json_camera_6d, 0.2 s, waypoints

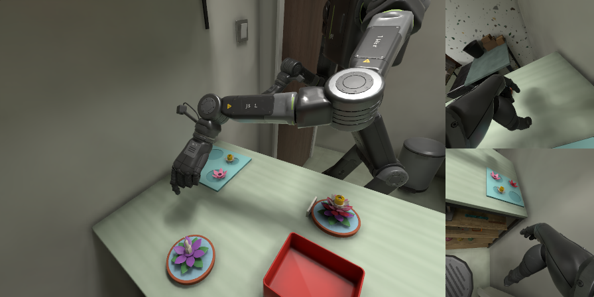R 225 -163 971, 9 84 53, -95 23 -20, 96, tips 15 -12 123, 21 106 124, 4 106 125, -13 107 122, -28 104 102. L -103 97 588, -7 78 62, 54 -49 68, 42, tips 15 -8 124, 15 -86 125, 6 -44 74, -10 -41 66, -21 -40 59. Base. Camera 492, -10 -84 -53
{"right": {"position": [0.225, -0.163, 0.971], "rotation": [0.289, 0.489, -0.823, -0.953, 0.232, -0.197], "gripper": 0.096, "thumb": [0.015, -0.012, 0.123], "index": [0.021, 0.106, 0.124], "middle": [0.004, 0.106, 0.125], "ring": [-0.013, 0.107, 0.122], "little": [-0.028, 0.104, 0.102]}, "left": {"position": [-0.103, 0.097, 0.588], "rotation": [-0.837, -0.381, 0.392, 0.543, -0.493, 0.680], "gripper": 0.042, "thumb": [0.015, -0.008, 0.124], "index": [0.015, -0.086, 0.125], "middle": [0.006, -0.044, 0.074], "ring": [-0.010, -0.041, 0.066], "little": [-0.021, -0.040, 0.059]}, "base": [0.000, 0.000, 0.000]}

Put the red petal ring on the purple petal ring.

{"right": {"position": [0.226, -0.163, 0.971], "rotation": [0.289, 0.489, -0.823, -0.953, 0.232, -0.196], "gripper": 0.096, "thumb": [0.015, -0.012, 0.123], "index": [0.021, 0.106, 0.124], "middle": [0.004, 0.106, 0.125], "ring": [-0.013, 0.107, 0.122], "little": [-0.028, 0.104, 0.102]}, "left": {"position": [-0.107, 0.071, 0.644], "rotation": [-0.770, -0.442, 0.461, 0.636, -0.467, 0.614], "gripper": 0.042, "thumb": [0.015, -0.007, 0.124], "index": [0.015, -0.087, 0.125], "middle": [0.006, -0.044, 0.075], "ring": [-0.010, -0.041, 0.066], "little": [-0.021, -0.040, 0.059]}, "base": [0.000, 0.000, -0.001]}
